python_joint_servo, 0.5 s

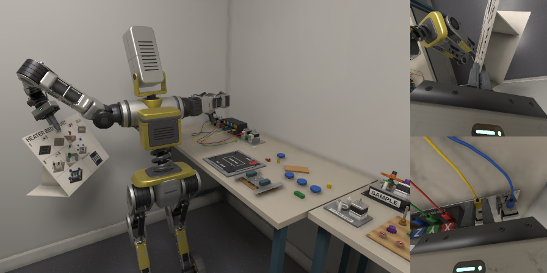R joints 83 66 -87 67 -114 85 -89, 480 -578 58, 1 -38 -92, 100 4 0, 15. L joints 10 134 -28 107 -33 95 138, 219 421 221, -39 -33 -86, 44 75 -49, 3. Torso joints 340. Base. Camera -1132 318 573, 84 -43 -32, -46 -89 0
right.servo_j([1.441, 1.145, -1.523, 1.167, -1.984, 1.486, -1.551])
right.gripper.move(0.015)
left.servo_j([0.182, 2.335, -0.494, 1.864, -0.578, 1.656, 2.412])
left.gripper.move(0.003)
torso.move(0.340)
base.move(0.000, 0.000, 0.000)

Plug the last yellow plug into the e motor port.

right.servo_j([1.438, 1.146, -1.519, 1.114, -1.977, 1.463, -1.606])
right.gripper.move(0.000)
left.servo_j([0.181, 2.334, -0.493, 1.861, -0.575, 1.661, 2.411])
left.gripper.move(0.000)
